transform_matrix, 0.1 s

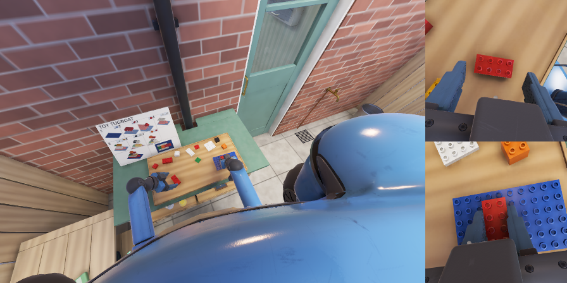R 443 -241 55, 59 -3 -81, -6 -100 0, 31. L 422 106 88, 20 -52 -83, -93 -36 0, 80. Base. Camera 94 -25 897, 51 -20 -84, -37 -93 0
right matrix: 0.807 -0.060 0.587 0.443 -0.049 -0.998 -0.035 -0.241 0.588 0.000 -0.809 0.055; gripper: 0.031
left matrix: 0.299 -0.932 0.202 0.422 -0.772 -0.361 -0.524 0.106 0.561 0.001 -0.828 0.088; gripper: 0.080
base: 0.000 0.000 0.000

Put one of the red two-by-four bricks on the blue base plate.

right matrix: 0.807 -0.060 0.587 0.442 -0.049 -0.998 -0.035 -0.242 0.588 0.000 -0.809 0.052; gripper: 0.000
left matrix: 0.300 -0.932 0.202 0.423 -0.772 -0.361 -0.523 0.106 0.561 0.001 -0.828 0.088
